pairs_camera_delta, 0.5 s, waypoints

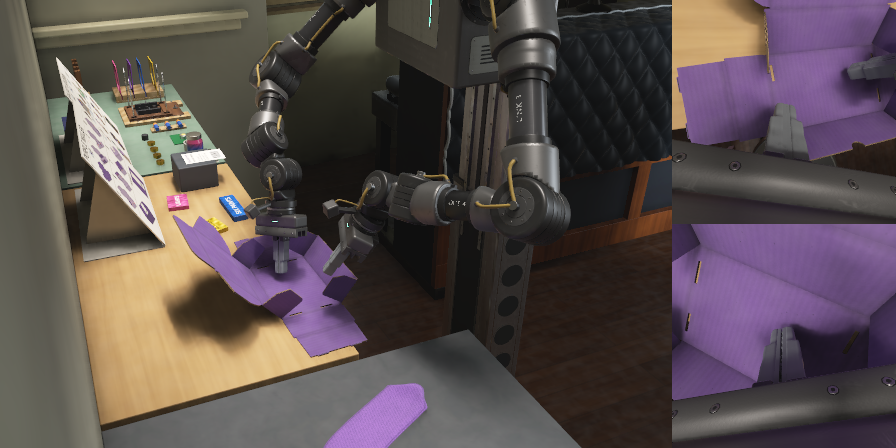R -123 98 1576, -1 99 11, -86 -6 51, 0. L -12 90 1435, -53 72 44, -5 -55 84, 0. Base. Camera 1650, -1 -88 -48

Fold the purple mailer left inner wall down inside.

R: position x=+0 y=+5 z=+1 rotation rx=-1.0 ry=+0.9 rz=+0.8 grip=+5 | L: position x=+83 y=+58 z=-16 rotation rx=-6.2 ry=-15.7 rz=+3.9 | base forward=+0 left=+0 turn_left=+0.0
